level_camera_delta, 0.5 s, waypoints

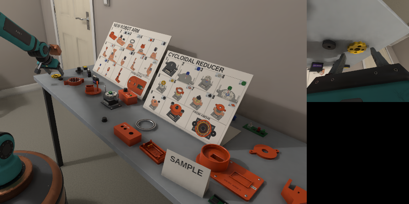R -587 482 1286, 7 80 60, -99 0 11, 74. Camera 508, 2 45 89, 100 -5 0

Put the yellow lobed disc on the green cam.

R500510501501500500500
